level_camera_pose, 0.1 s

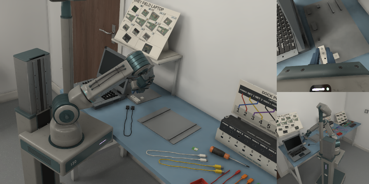R 56 949 1722, -25 79 56, 92 1 39, 20. Base. Camera 1013, 4 48 87, 100 -8 0
R514737681475579556592501539020 B500500500

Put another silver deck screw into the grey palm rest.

R514737681475579557592501539020
